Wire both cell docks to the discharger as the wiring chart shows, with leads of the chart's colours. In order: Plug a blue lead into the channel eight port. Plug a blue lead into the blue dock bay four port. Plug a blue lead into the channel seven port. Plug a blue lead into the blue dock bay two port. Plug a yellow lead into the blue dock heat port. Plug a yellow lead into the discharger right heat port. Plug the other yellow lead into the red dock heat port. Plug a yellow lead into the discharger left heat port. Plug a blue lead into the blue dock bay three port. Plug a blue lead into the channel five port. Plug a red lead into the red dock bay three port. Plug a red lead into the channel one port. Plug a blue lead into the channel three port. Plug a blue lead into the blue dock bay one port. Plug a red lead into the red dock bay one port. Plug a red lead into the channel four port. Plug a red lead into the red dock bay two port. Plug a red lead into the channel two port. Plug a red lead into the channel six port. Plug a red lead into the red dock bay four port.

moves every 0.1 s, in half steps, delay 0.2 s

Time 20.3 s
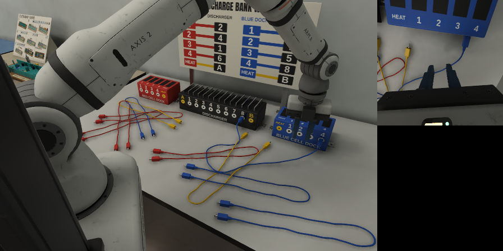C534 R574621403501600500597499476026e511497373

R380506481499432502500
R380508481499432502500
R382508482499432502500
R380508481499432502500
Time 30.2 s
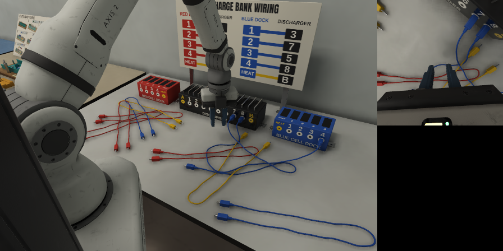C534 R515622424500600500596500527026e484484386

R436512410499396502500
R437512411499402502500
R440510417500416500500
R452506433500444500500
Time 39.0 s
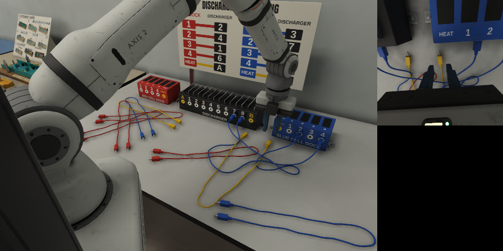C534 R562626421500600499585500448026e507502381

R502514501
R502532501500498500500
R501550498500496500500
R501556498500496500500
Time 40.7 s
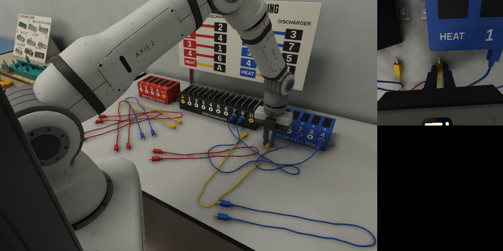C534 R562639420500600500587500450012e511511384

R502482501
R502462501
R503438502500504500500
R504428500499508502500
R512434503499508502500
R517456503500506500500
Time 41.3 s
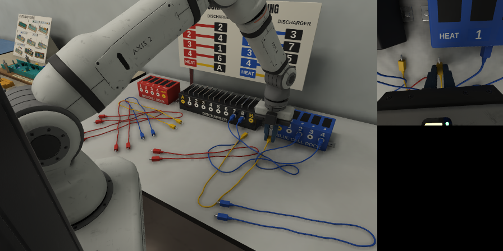C534 R562631421500600500586500449012e508504382

R522496506
R522526511500502500500
R516540512
R510534511
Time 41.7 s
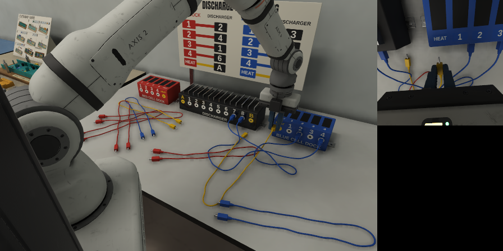C534 R566624422500600500584500446012e509505382

R504518505
hold
R500500500
hold
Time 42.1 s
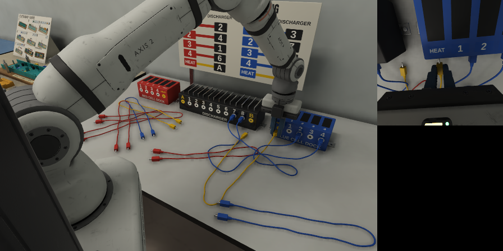C534 R568630423500600499584500445012e511509383

hold
R502498504
R505498508
R507500511
R509500512
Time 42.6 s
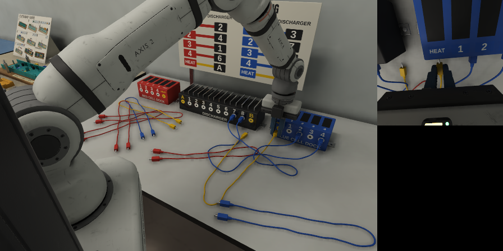C534 R568630424500600500584500445012e511510383

R511498516
R514498520
R514498523
R511500521
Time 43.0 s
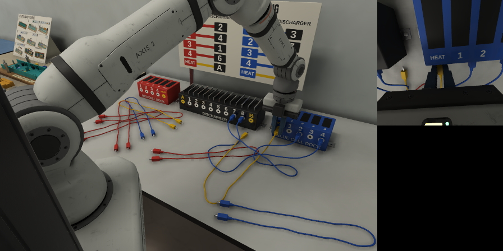C534 R569630426499600499584500445012e512513385

R510500518
hold
R502500504
R498500499
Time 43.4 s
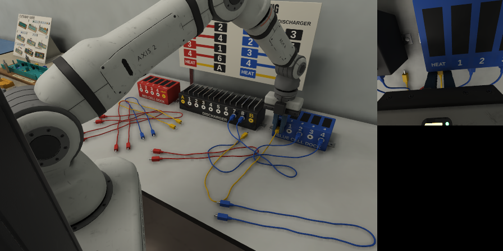C534 R571630428499600498584500445012e512514385

R497498498
hold
R497498498
hold
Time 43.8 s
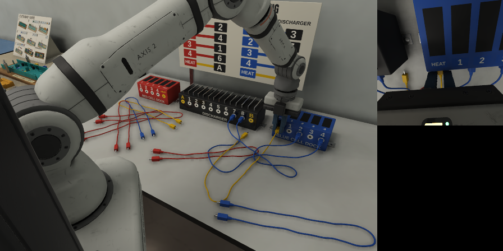C534 R571630428500600500584500445012e511513385

hold
R497498498500500500514
hold
hold
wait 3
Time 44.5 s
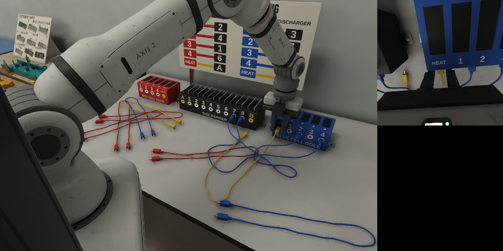C534 R570630428500600500584499445026e511512385

R499490497
R497474493
R487458494
R472454497
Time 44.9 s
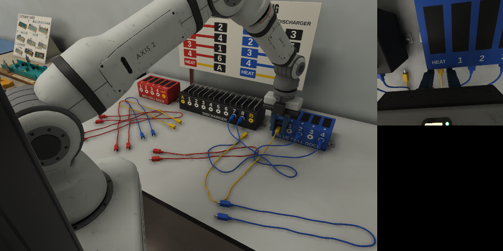C534 R570627427500600500584499445026e511511384

R451466508500506500500
R429492518499514502500
R414512525499520502500
R411520528500520500500
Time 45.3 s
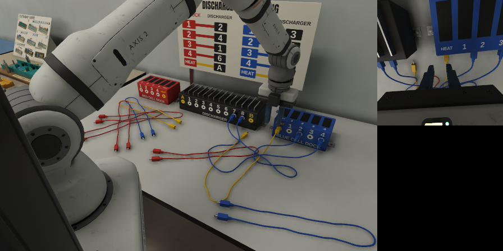C534 R561622428500600500581500442026e505502384

R422516525500518500500
R440514518
R465508512502506501500
hold
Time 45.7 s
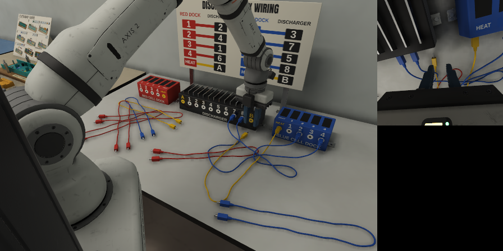C534 R544626433500600499574500432026e498499389

hold
R500500500
hold
R500502500
R501516498500498500500
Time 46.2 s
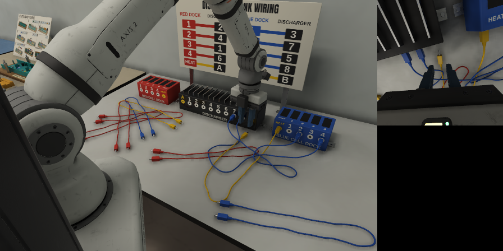C534 R543626434500600500573500432026e498498389

R504532498500496500500
R504548498500496500500
R504556498500496500500
R501550498
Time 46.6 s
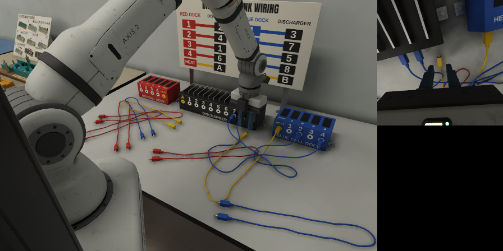C534 R544631433500600500574500433026e499502390

R501536498500498500500
R500518500
hold
hold
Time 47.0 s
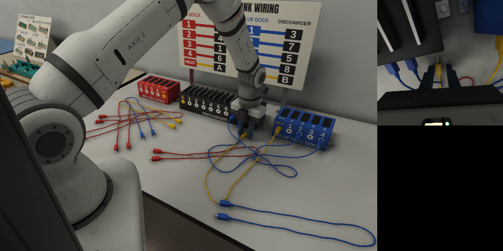C534 R544639433500600500575500434026e502507392

R498498499500500500474
hold
hold
hold
hold
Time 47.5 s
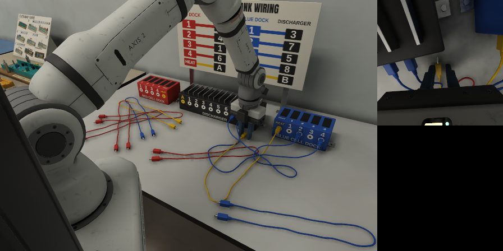C534 R544639433500600500575500434014e502507392

hold
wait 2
R502484501
R502464501500498500500
R501440503500490500500
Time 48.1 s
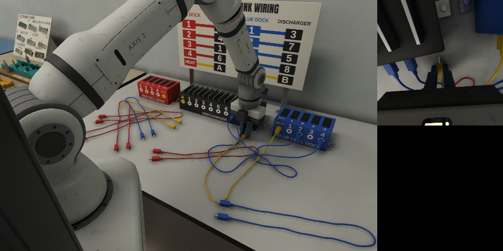C534 R544638433500600500575500434012e501507392

R501428503500482500500
R503434507500480500500
R504454509500482500500
R507492516
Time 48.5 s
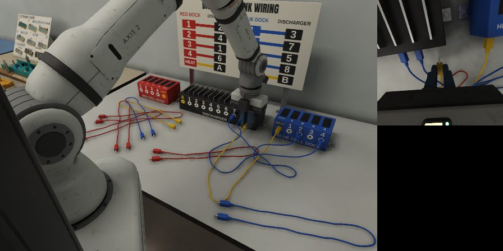C534 R544626434500600500581500442012e498499389

R507524519
R507540516499498502500
R507534511500498500500
R504518505
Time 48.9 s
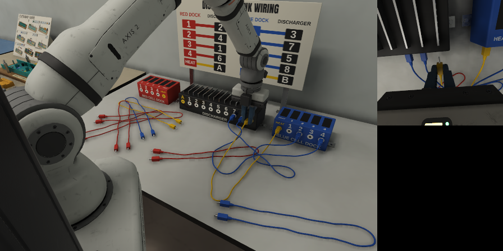C534 R546628437499600500584500446012e499502391

hold
hold
hold
R502500504
R505500508
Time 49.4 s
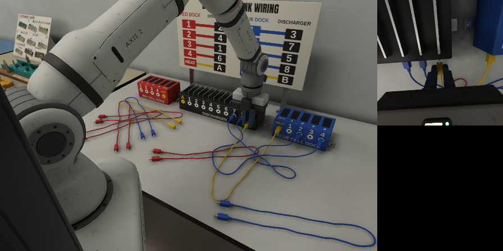C534 R546630438500600500584500446012e500504392

R506500509
R509500512
R511500516
R514500520
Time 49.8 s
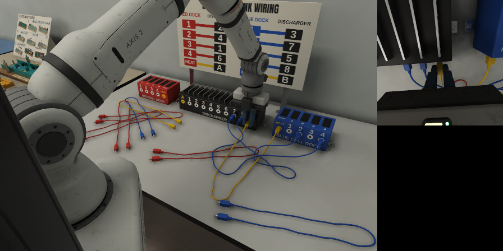C534 R547630439500600500584500446012e500506393

R514500523
R514500520
R512500519
R507500511
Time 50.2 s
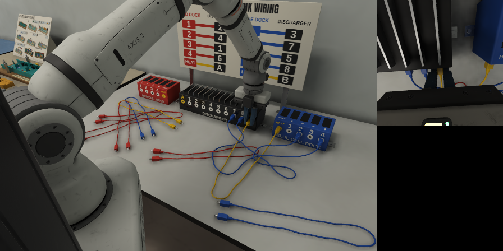C534 R549630442499600499584500446012e501508394

R504500505
R500500500
R499500497
hold
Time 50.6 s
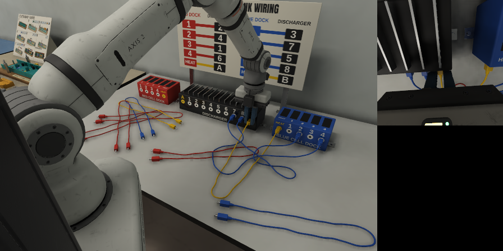C534 R549630442500600500584500446012e501508394

hold
R499500497500502500514
hold
hold
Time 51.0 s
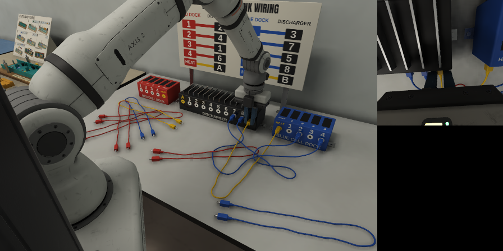C534 R549630442500600500584500446012e501507393

hold
R500498500
hold
R500496500
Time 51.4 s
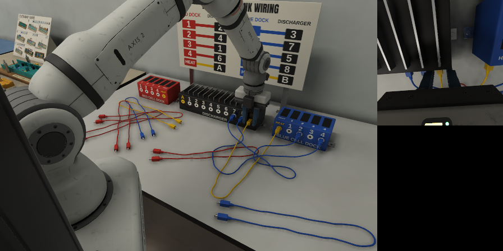C534 R549630442500600500584500446026e501507393

R498480496
R491460495
R472448497500504500500
R449454504499514502500
R422476521497542501500
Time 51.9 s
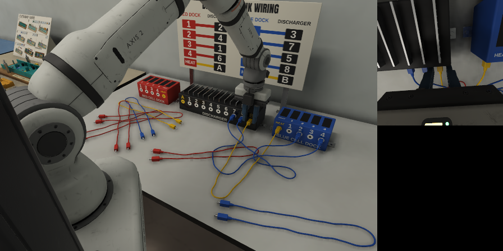C534 R548625441500600500584500446026e498502392

R401498532498572499500
R391510537500592500500
R389510536500600500500
R391508537500604500500
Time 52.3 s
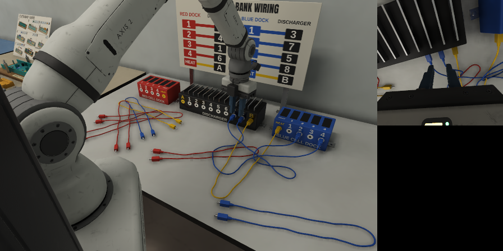C534 R531621445500600500560499420026e488495395

R388510538500604500500
R388510538500604500500
R390510539500604500500
R394510536500596500500
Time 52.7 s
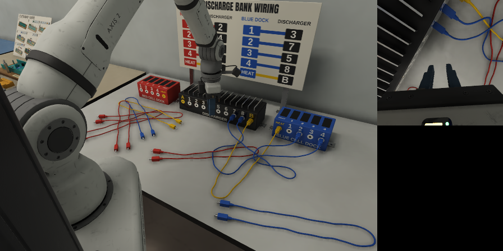C534 R509623453501600500492500400026e476493401

R399508535502584501500
R421506527502556501500
R445504518501528503500
R471502508
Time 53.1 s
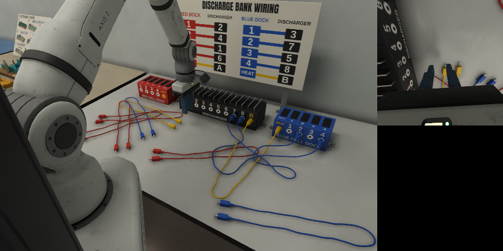C534 R488625460500600500435500424026e465493406

R489500503500502500500
hold
R500500500
hold
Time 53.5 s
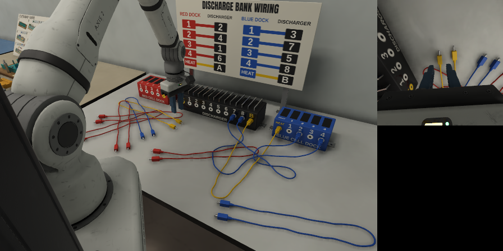C534 R482626462500600500430500429026e463493407

R502508501
R502522501
R502540501500502500500
R500554500
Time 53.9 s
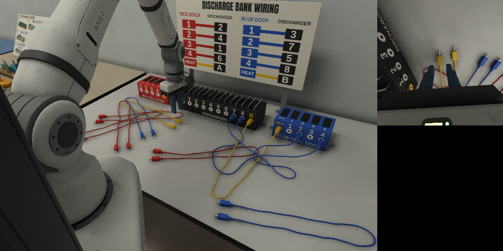C534 R482627462500600500430500429026e464495408

R500552500
R500542500
R500526500
R500512500
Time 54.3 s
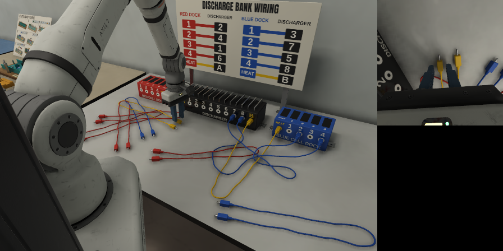C534 R483637462500600500429500430026e465502412

hold
hold
R500500500500500500474
hold
hold
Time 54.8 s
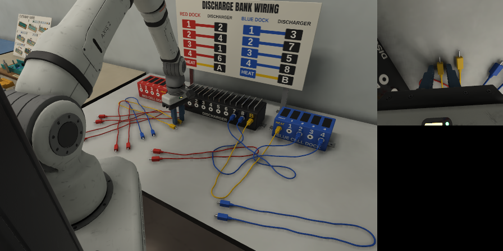C534 R483639462500600500429500429026e465503412

hold
hold
hold
hold
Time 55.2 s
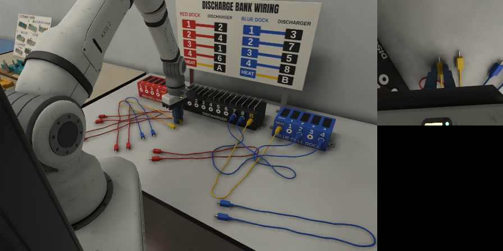C534 R483639462500600500429500429012e465503412

hold
R496480502
R493460508500496500500
R486438515500474500500
R479430520499446502500
R466436526499420502500
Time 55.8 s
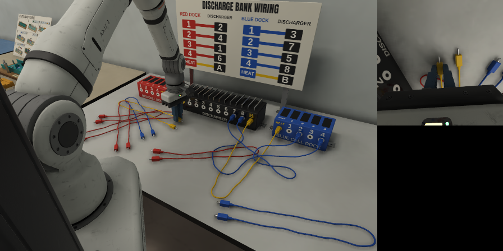C534 R482634463500600500431500428012e463498410

R455452529500404500500
R444474531500396500500
R440488534502396501500
R441496539501396503500
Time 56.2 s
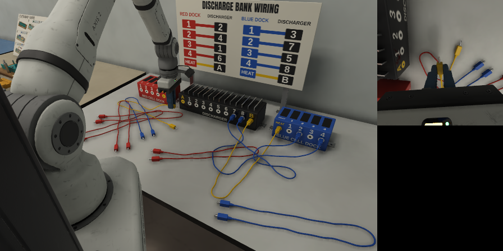C534 R474622469500600500482500402012e457494409

R446500547499396502500
R456502557500396500500
R468506565500402500500
R480514567502430501500
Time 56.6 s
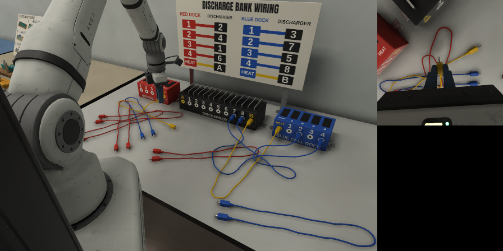C534 R463622477500600499552499415012e451498413

R490526567502460501500
R499534548502484501500
R502534527
R504520509
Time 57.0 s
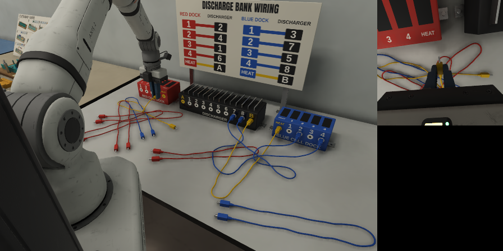C534 R459626491500600500583500445012e449509419

hold
R500500500
hold
hold
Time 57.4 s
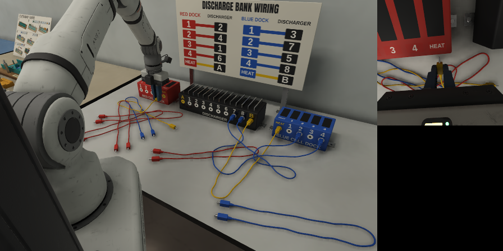C534 R459629493500600500584500445012e450511421

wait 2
R505502503500498500500
R508506507
R508506510
R507502511
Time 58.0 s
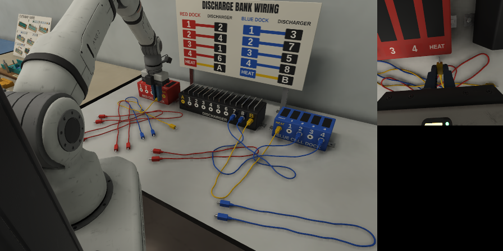C534 R460630493500600500584500446012e450513421

R507498511
R509498512
R511500516
R514500520
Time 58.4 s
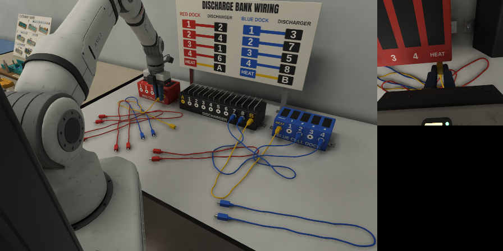C534 R462630496499600500584500446012e451515422

R515498521
R514498520
R513500517
R509500512
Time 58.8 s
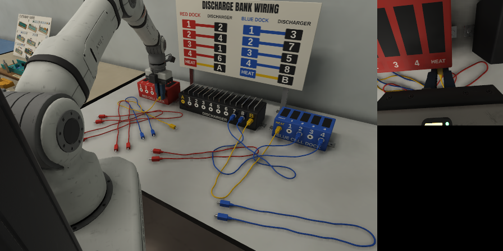C534 R463630498499600498584500446012e452518423

R504500505
R501500498
R499498497
hold
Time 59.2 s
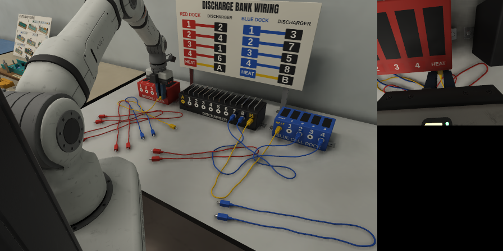C534 R463630498499600500584500446012e452518423

R499498497
hold
hold
R499498497500500500514
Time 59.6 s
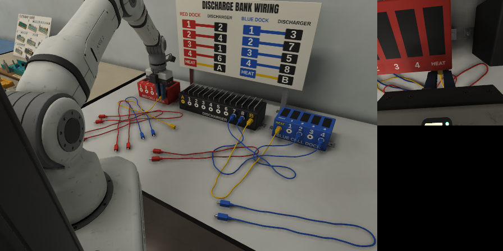C534 R463630498500600500584500446012e452517423

hold
hold
hold
hold
hold
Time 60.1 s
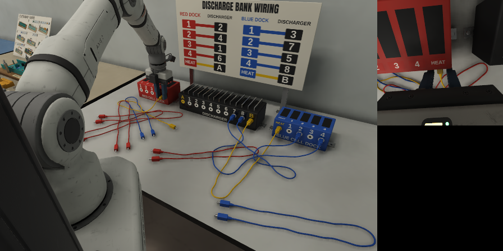C534 R463630498500600500584500446026e452517423

R498488496
R497470493
R498454480500506500500
R504450458500516500500
R514466438498542499500
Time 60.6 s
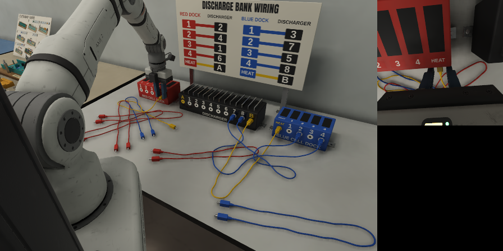C534 R463627497500600500584500446026e451512421

R523488427498576499500
R527506421500600500500
R528510419500610500500
R528510419500612500500
